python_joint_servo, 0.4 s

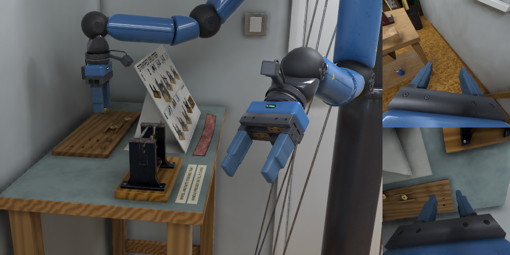R joints -9 37 59 1 -97 29, 637 -121 157, -2 1 -100, 34 94 0, 47. L joints 42 -9 119 0 -55 167, 432 533 231, 61 55 -57, 55 -81 -18, 66. Torso joints 845. Base. Camera 660 1135 514, -21 -92 -32, -98 22 1
right.servo_j([-0.163, 0.654, 1.022, 0.014, -1.699, 0.511])
right.gripper.move(0.047)
left.servo_j([0.736, -0.158, 2.080, 0.007, -0.962, 2.909])
left.gripper.move(0.066)
torso.move(0.845)
base.move(0.000, 0.000, 0.000)

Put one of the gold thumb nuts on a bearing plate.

right.servo_j([-0.011, 0.682, 0.903, 0.018, -1.632, 0.350])
left.servo_j([0.736, -0.159, 2.082, 0.007, -0.962, 2.909])
